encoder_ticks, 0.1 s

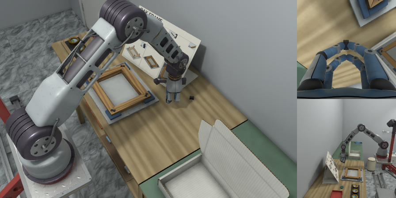R joints -9 51 95 -1 35 -53, 817 89 890, 0 -1 -100, 47 88 -1, 3, tips 19 -10 147, 18 9 147, -18 5 145, -18 -6 146. Torso joints 511. Base. Camera 276 -562 1884, 34 55 -76, 85 -52 1
1948,2624,3128,2041,2441,1450,3,19,-10,147,18,9,147,-18,5,145,-18,-6,146,511,0,0,2048

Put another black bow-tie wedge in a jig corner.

1882,2629,3116,2048,2453,1544,0,19,2,141,18,-10,138,-18,-9,138,-18,8,138,511,0,0,2048
